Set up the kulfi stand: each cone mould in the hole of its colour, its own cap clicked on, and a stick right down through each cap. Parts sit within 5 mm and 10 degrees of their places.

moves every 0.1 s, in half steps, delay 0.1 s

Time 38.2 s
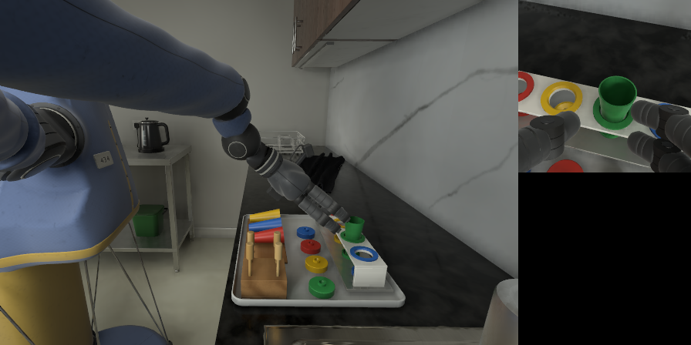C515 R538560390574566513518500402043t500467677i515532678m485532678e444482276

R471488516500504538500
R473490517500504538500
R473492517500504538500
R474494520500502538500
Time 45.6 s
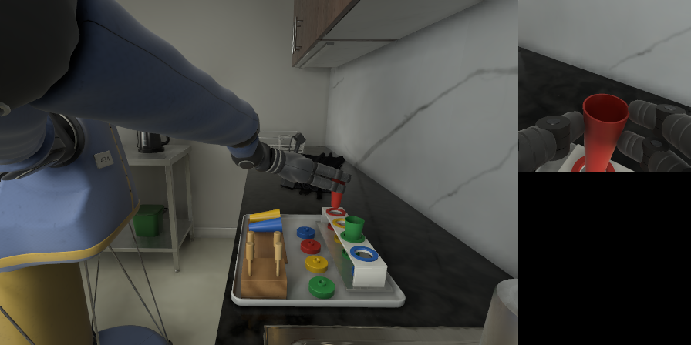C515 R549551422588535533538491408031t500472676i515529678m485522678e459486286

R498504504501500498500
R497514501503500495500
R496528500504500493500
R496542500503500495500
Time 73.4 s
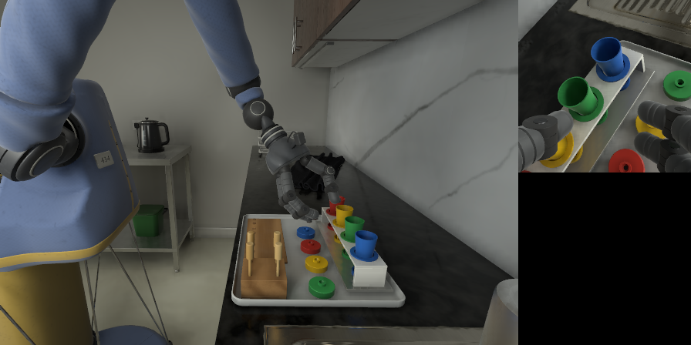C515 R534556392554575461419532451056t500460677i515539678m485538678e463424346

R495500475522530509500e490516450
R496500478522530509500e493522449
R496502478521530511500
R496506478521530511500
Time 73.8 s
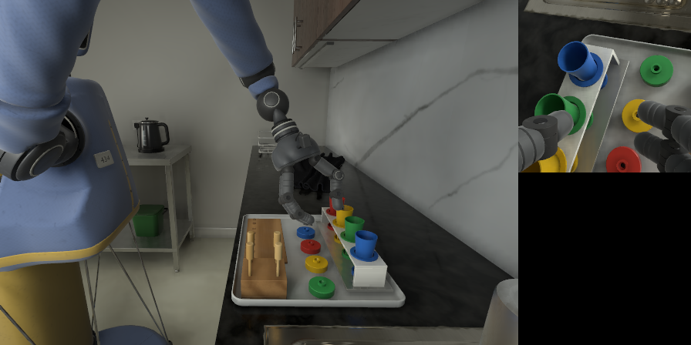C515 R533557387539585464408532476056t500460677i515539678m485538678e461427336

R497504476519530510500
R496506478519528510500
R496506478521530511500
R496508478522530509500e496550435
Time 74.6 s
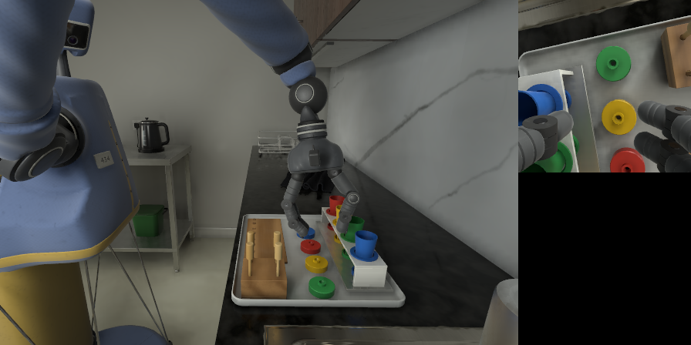C515 R531561376512598482405516526056t500460677i515539678m485538678e457442312

R496514473519528510500
R496522464519526508500
R494532456517524507500
R490540450511514506500e480546449
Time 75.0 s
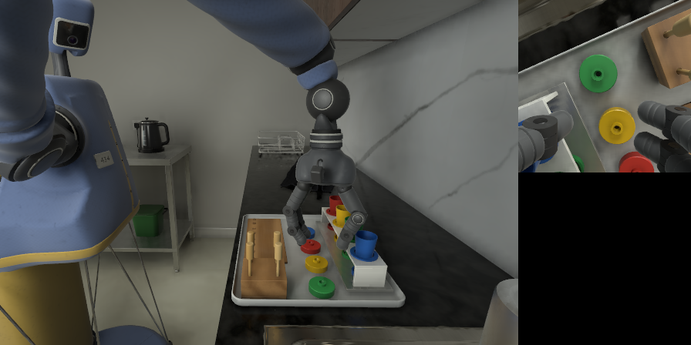C515 R531566370502600496412504547056t500460677i515539678m485538678e454451300

R490542451e483532464
R493526471e491520479
Re498512490
hold
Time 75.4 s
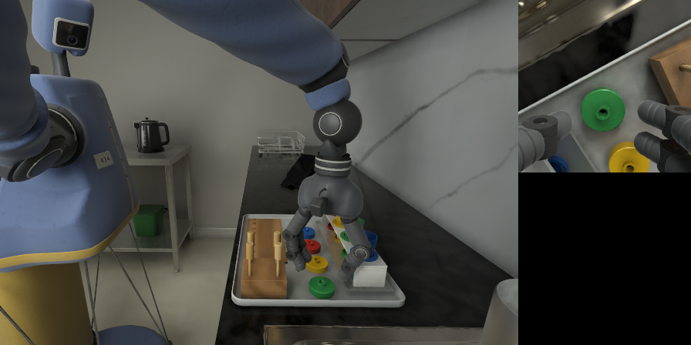C515 R529574361499600501415499553056t500460677i515539678m485538678e450459292

R499496502498500499500
R497500501
R500516500
R502534501
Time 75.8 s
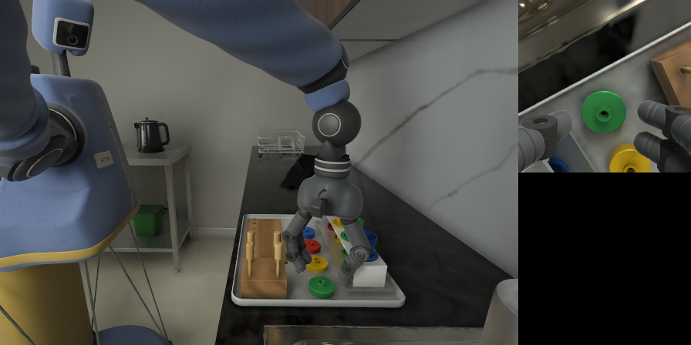C515 R529574361500600500415500553056t500460677i515539678m485538678e450459292

R502536501
R497526501e510532490
R496516503e506534485
R495512502e507532488
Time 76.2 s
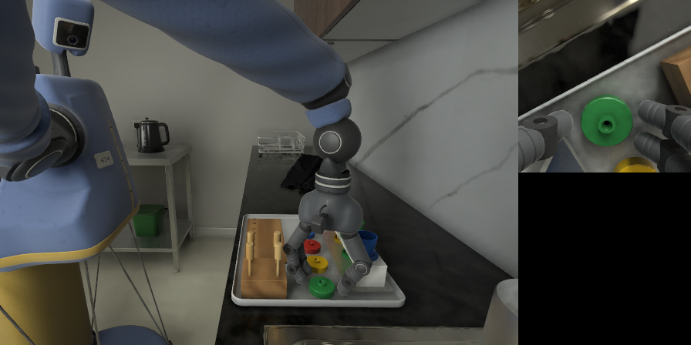C515 R530581360499600500415500553056t500460677i515539678m485538678e453463291

R499504502e504518493
Re504510497
Rt500499500
hold
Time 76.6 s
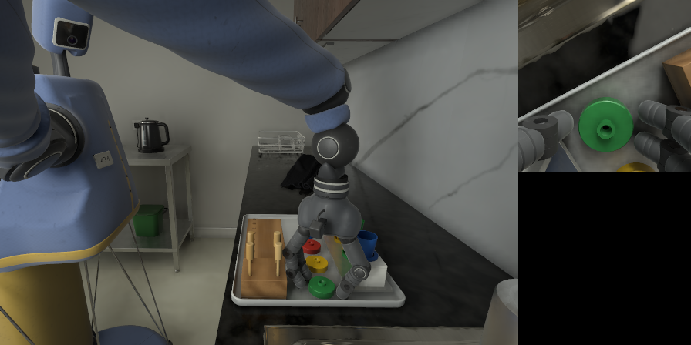C515 R530583360500600500415500553056t500461677i515539678m485538678e453466290

Rt500504500i500495500m500496500
Rt500505500m500495500
Ri500494500m500495500
R496500503t500506500i500494500m500495500
R496500503500500500500i500494500m500495500
R496500503t500506500i500494500m500495500
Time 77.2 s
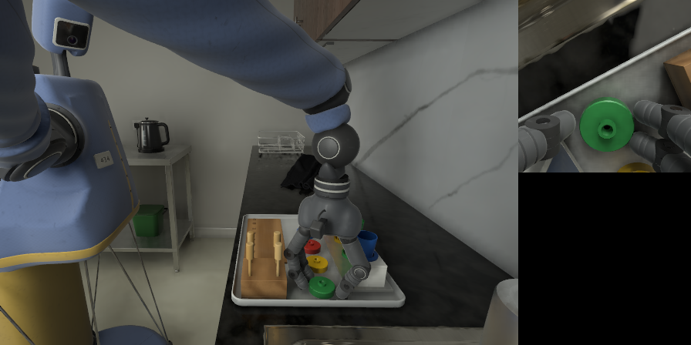C515 R530583360500600500415500553050t500463677i515535678m485534678e453466290

Rt500506500i500494500m500495500
Rt500501500i500494500m500500499
R496500503500500500500t500502499i500498499m500499499
Rt500507498i500496499m500496499
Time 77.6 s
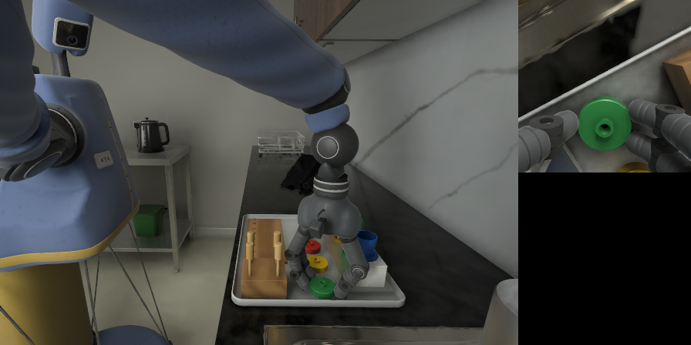C515 R530583360500600500415500553043t500465677i515530679m485530678e453466290

Rt500511497i500494498m500492499
Rt500514496i500491497m500491498
Rt500512497
Ri500492498m500491498
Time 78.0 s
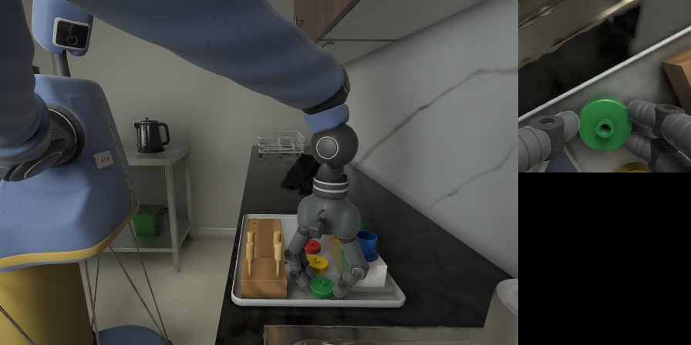C515 R530583361500600500415500553040t500467676i515529678m485529678e453467290

hold
hold
R499470502500494500500
R500440504500486500500
R503418511500476500500
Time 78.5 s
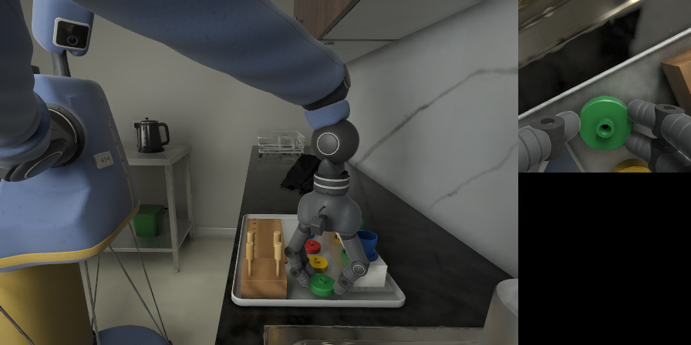C515 R530579360500600500414500550040t500467676i515529678m485529678e453466289

R509412518500470500500e495456522
R516416525500466500500e503452533
R523424533500466500500
R529438543500466500500
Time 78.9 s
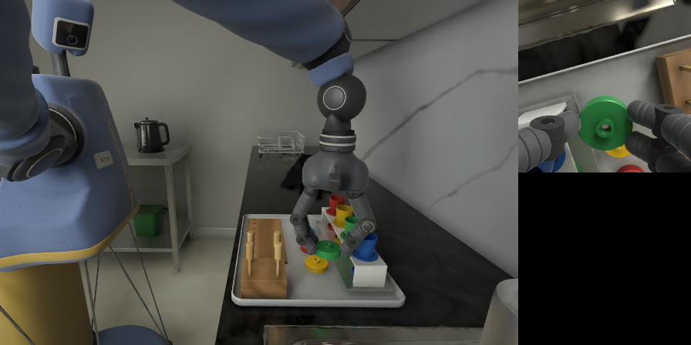C515 R533562364501600500404500530040t500467676i515529678m485529678e451457293

R535450550500466500500
R537462558498464499500
R541474563498464499500e540472566
R546484567500466500500e545478569
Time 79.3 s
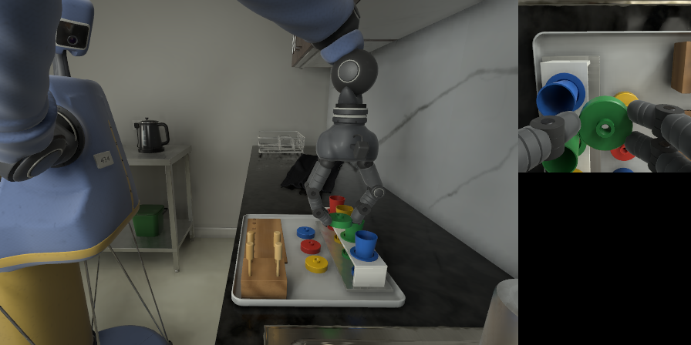C515 R541553375500600500400500504040t500467676i515529678m485529678e457449304

R548494568500468500500e548488568
R543502564501472498500e545498560
R534508555501478498500e538504547
R519504533501486498500
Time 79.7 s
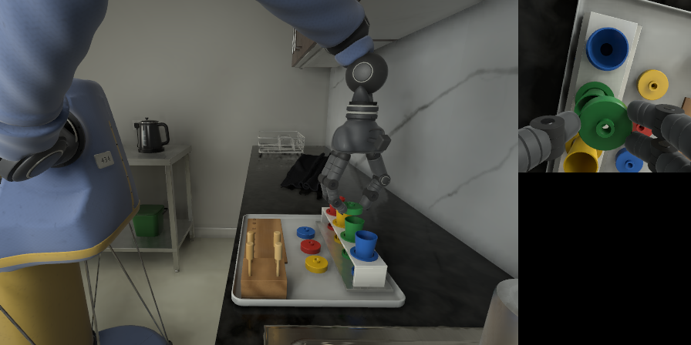C515 R551553389500600500402500481040t500467676i515529678m485529678e466445319

R505500512
hold
hold
R498510490
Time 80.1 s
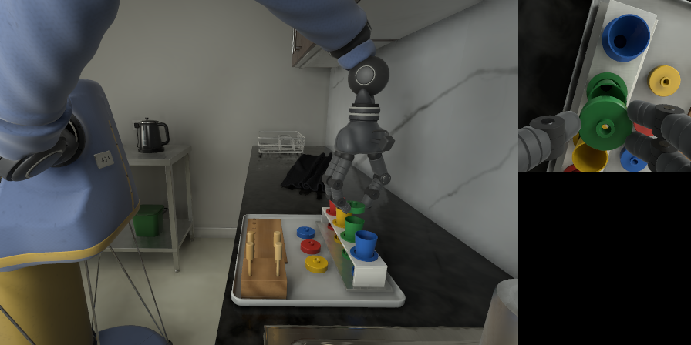C515 R552553391500600500403500477040t500467676i515529678m485529678e469445323

R499524481
R498526483
R498518495
R497512501
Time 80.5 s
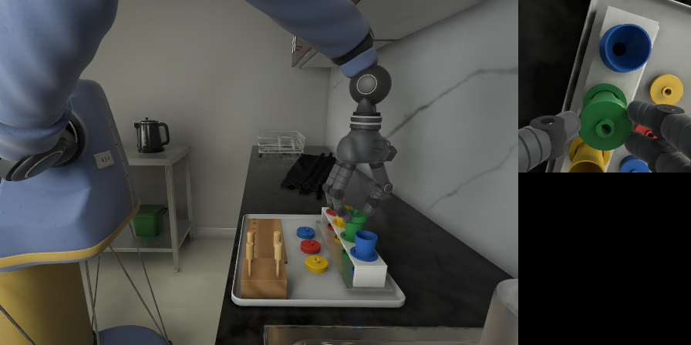C515 R553558388500600500403500477040t500467676i515529678m485529678e469447321

R496512503
R497512501
R499512502
hold
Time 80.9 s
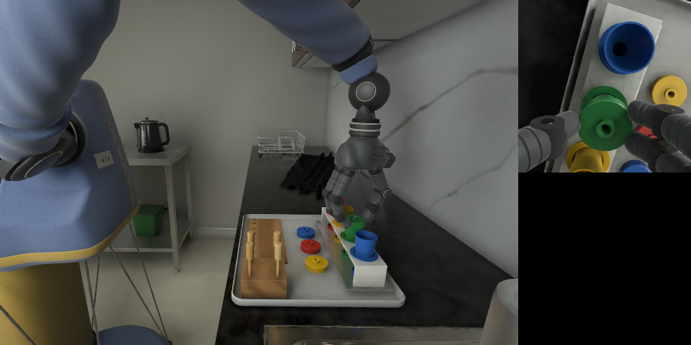C515 R553561388500600500403500477040t500467676i515529678m485529678e470449320

hold
R497500501t500508498i500494499m500493498
R497496501t500503500i500498500m500498500
Rt500499500i500501500m500501500
Rt500498500i500502500m500502500
Rt500497500i500503500m500503500
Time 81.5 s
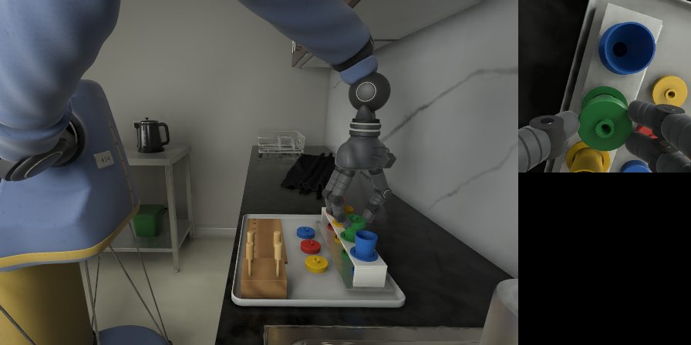C515 R553561388500600500403500477042t500466677i515530678m485530678e470449320

Rt500496500i500504500m500504500
Rt500494500i500508500m500507500
Rt500497500i500506500
hold
R498492504
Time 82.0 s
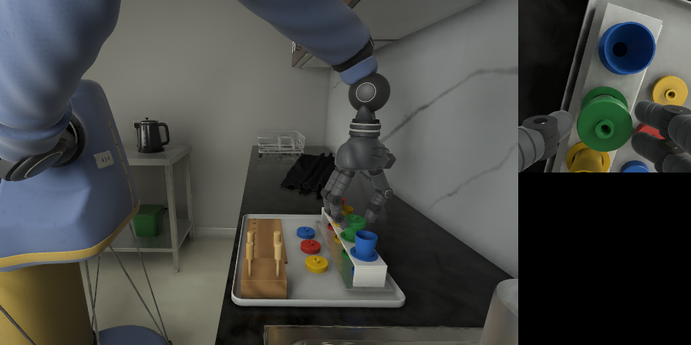C515 R553561388500600500403500477055t500460677i515537678m485537678e470449320

R496470503500496500500
R491446500500488500500e482474504
R478430495500478500500e470464497
R463432489500470500500e464466487
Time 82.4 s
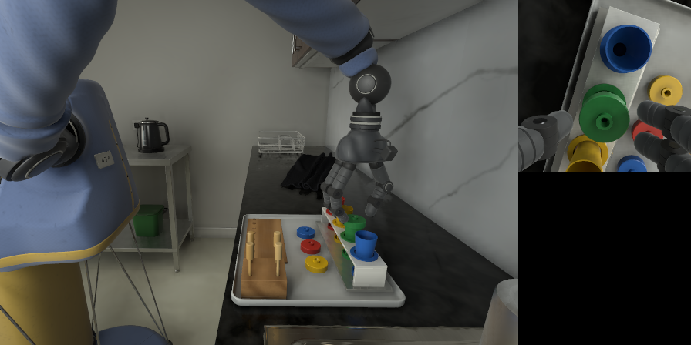C515 R552557388500600500403500475056t500460677i515538678m485538678e468446320

R450452483500466500500e460478472
R442482481500466500500e464492465
R446514483500466500500e474506464
R454538485499466502500e487516466
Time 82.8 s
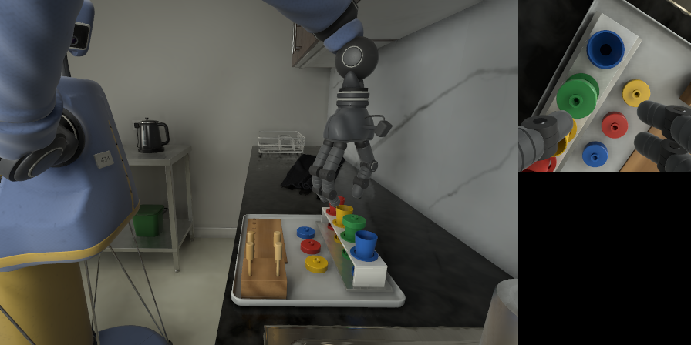C515 R543546384501600500412501452056t500460677i515538678m485538678e458441315

R461556488499464502500e497524471
R469562490500464500500e501528473
R473566495502464501500e505532478
R478566495502466501500e515550472
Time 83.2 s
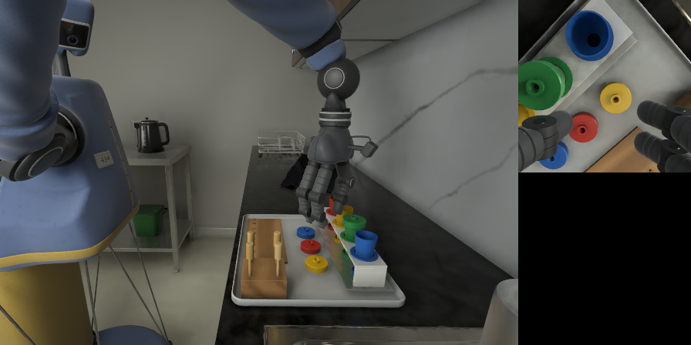C515 R535557381501600500428501430056t500460677i515538678m485538678e456444308

R482566495500470500500e523564469
R488558496500478500500
R493534501500486500500
hold
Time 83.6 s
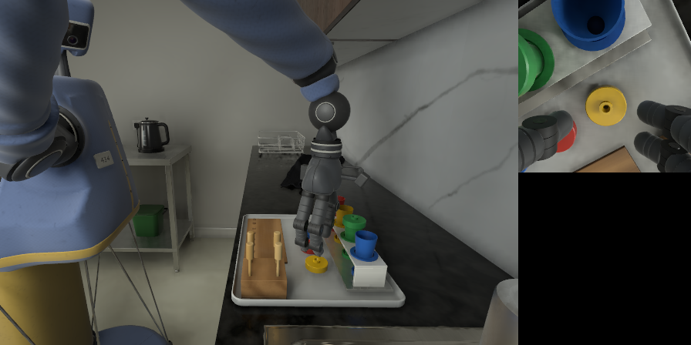C515 R531572380500600501445500417056t500460677i515538678m485538678e460454303

hold
hold
hold
hold
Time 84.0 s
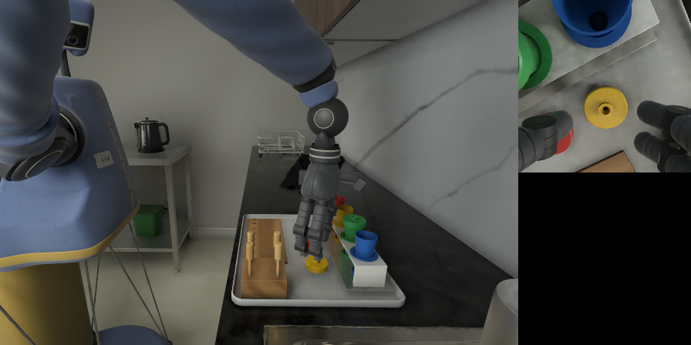C515 R531573380500600500447500415056t500460677i515538678m485538678e460454303

R500498500
hold
hold
hold
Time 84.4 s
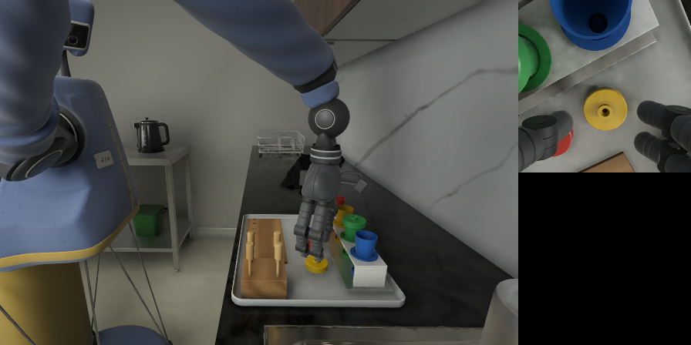C515 R531573380500600501447500415056t500460677i515538678m485538678e460455303

R499520502
R499540502
R499542502
R498528504e514532491
R496518503e513536489
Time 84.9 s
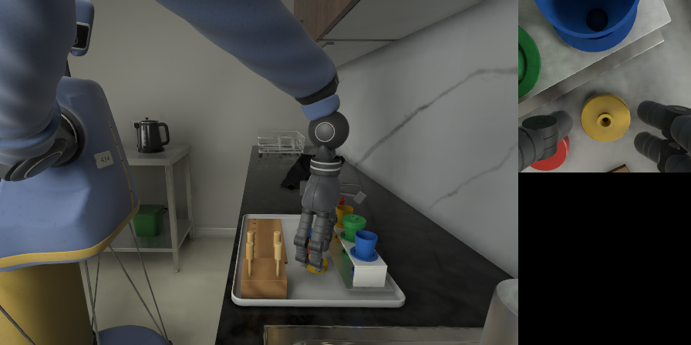C515 R531579380500600500447500415056t500460677i515538678m485538678e462458303

R497512501e510534490
R497506501e506522492
Re504512497
Ri500501500
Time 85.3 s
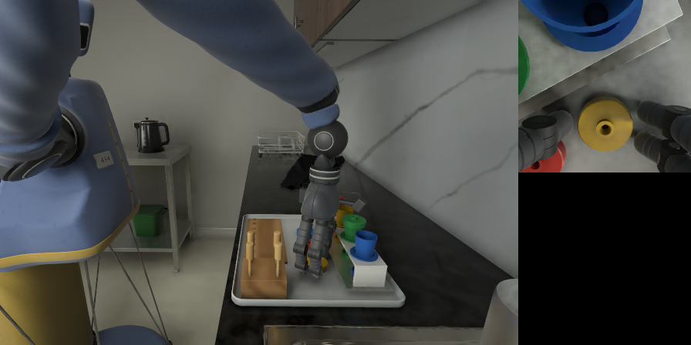C515 R531583380500600500447500415056t500460677i515538678m485538678e464463301

hold
R497500501500500500500t500504500i500496500m500496500
Rt500505500m500495500
Ri500495500
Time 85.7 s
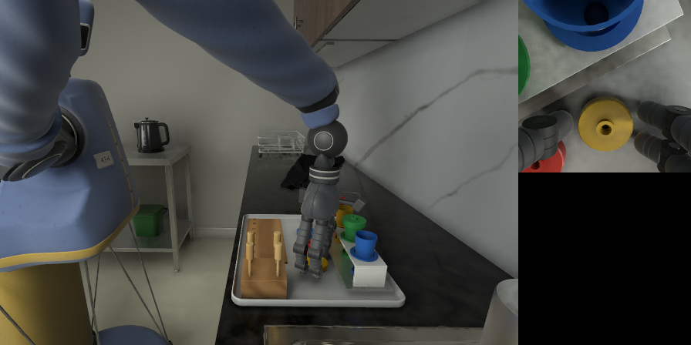C515 R531583380500600500447500415054t500461677i515537678m485537678e464463302

Rt500506500i500495500m500495500
Rt500506500i500495500m500495500
Rm500495500
Rt500506499i500495500m500495500
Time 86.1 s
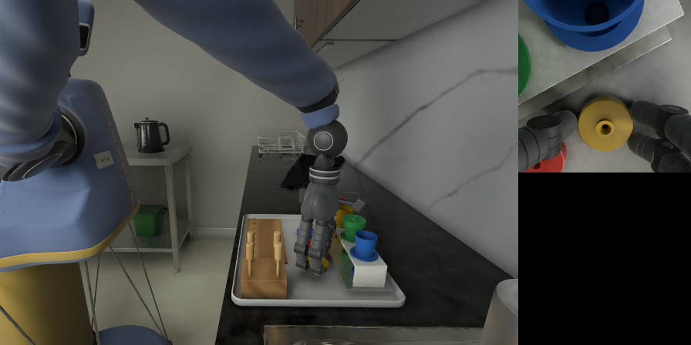C515 R531583380500600500447501415046t500464677i515532678m485532678e464463301

R497500501t500502499m500499500
Ri500501500
Rt500506498i500498499m500497499
Rt500510498i500495499m500494499
Rt500513497i500492498m500491498
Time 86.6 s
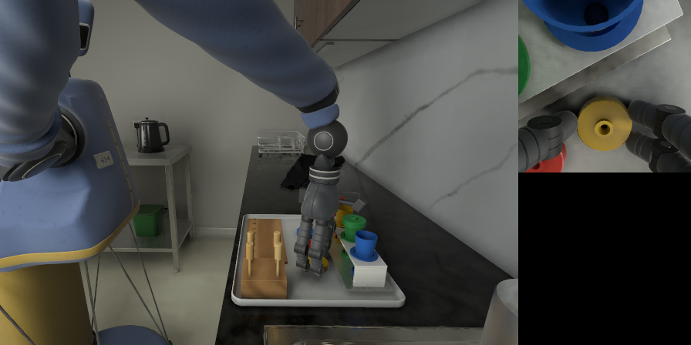C515 R531583380500600500447500415043t500465677i515530678m485530678e464463301

hold
hold
R500474504500504500500
R503446511500506500500
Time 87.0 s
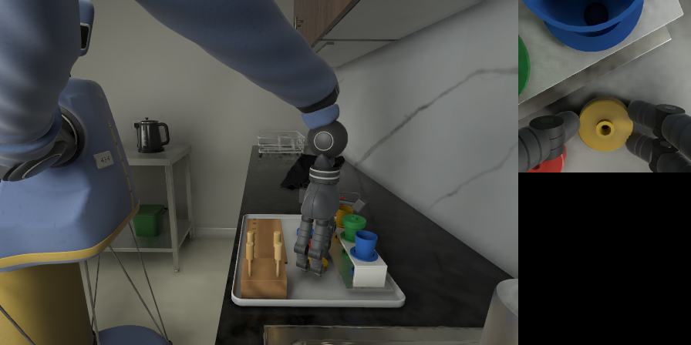C515 R531583380500600500447500415041t500467676i515529678m485530678e464463301

R509422521500512500500
R516412529498516499500
R525410538498518499500e508458540
R530416545500520500500e512458550
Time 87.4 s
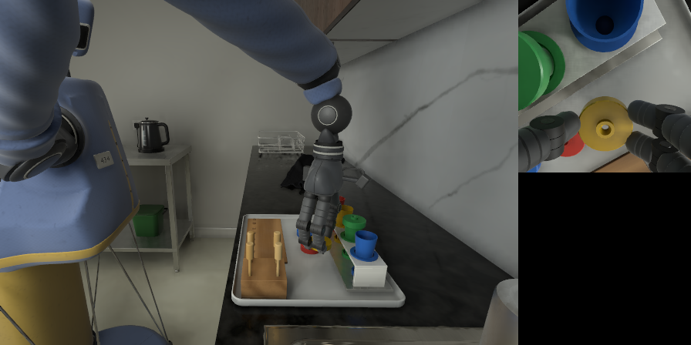C515 R534569383500600500440500420041t500467676i515529678m485530678e463458304

R535424553500520500500e520464556
R539438559500520500500e522456570
R545458569500520500500e527452585
R547478573500518500500e537472583
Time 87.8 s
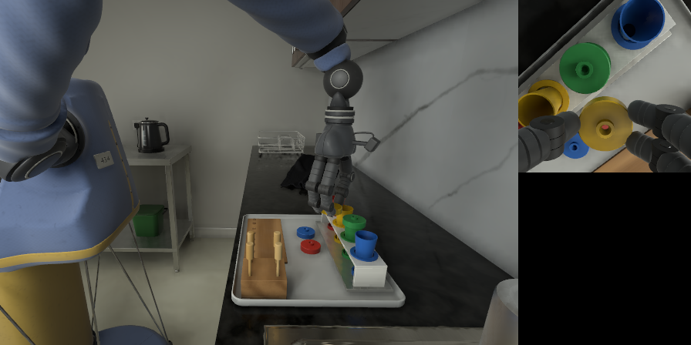C515 R542554394500600500429500429041t500467676i515529678m485530678e466448317

R541504563500514500500
R530520545500510500500
R515516524501506498500
R502502510
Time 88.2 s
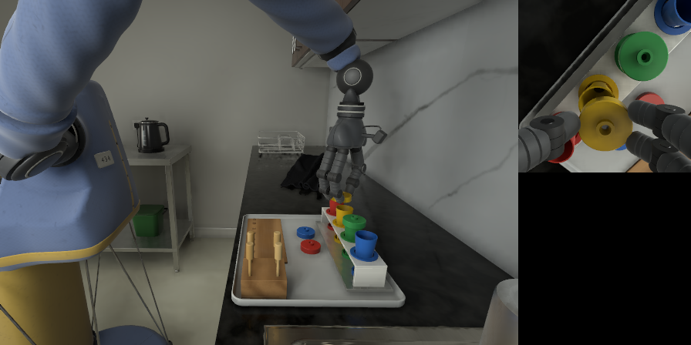C515 R551553407499600500422499438041t500467676i515529678m485530678e474445332

hold
hold
hold
hold
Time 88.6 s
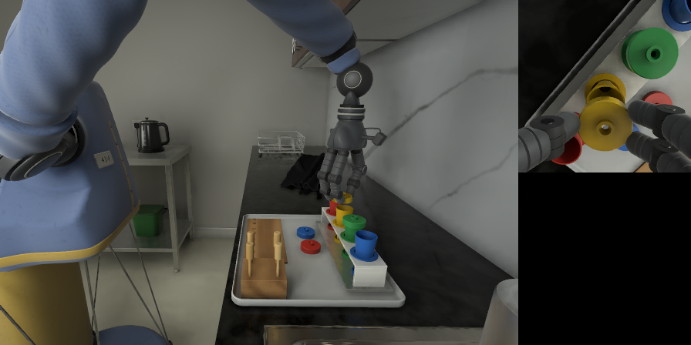C515 R551554408500600500421500439041t500467676i515529678m485530678e474445332

R506510494
R509522487498500499500
R506524489
R501516498
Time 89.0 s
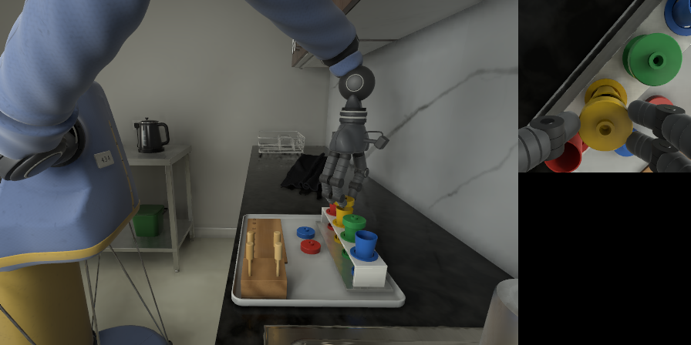C515 R553557406500600500421500439041t500467676i515529678m485530678e475447331

R496510503
R496508503
R497510501
R499510502
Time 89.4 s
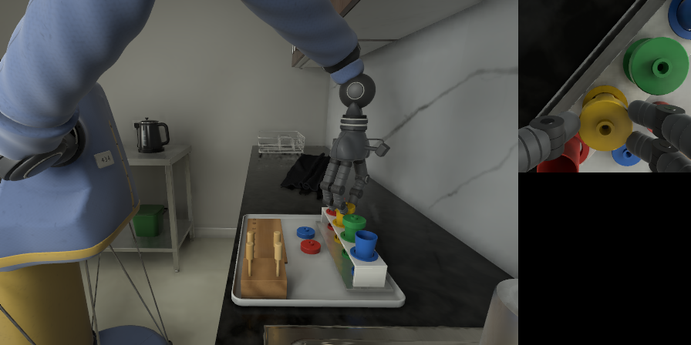C515 R553560406500600500421500439041t500467676i515529678m485530678e476448331

R499506502
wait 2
R499500502t500505499i500496499m500495499
Rt500499500i500499500m500499500
R496498503t500498500i500502500m500501500
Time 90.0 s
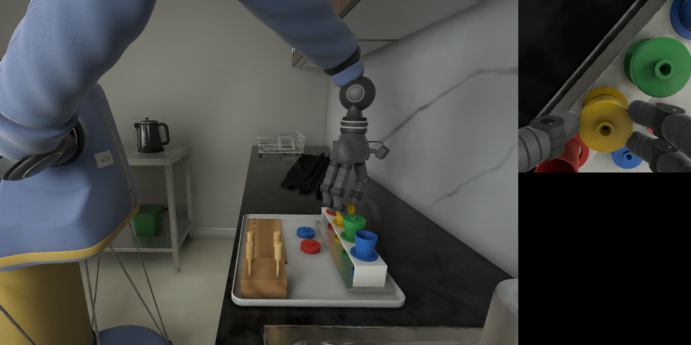C515 R553561406500600500421500439041t500467676i515529678m485530678e477449331

R496498503t500498500i500503500m500503500
Rt500497500i500504500m500504500
Rt500495500i500507500m500507500
hold
